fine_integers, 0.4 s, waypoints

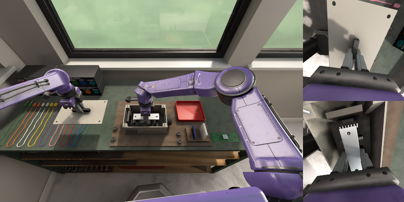R 514 -16 99, 0 0 -100, 100 -9 0, 39. L 538 319 179, 0 0 -100, 100 -9 0, 13. Base. Head -6 52. Camera 126 -7 727, 62 -6 -78, -10 -100 0
51445,-1575,9894,-23220,-21118,6,3938,53750,31903,17947,23222,21154,-3,1336,0,0,0,-999,8996

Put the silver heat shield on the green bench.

51196,-4100,15923,-23232,-21119,-1,3342,53707,31893,18036,23219,21152,7,737,0,0,0,-994,8996
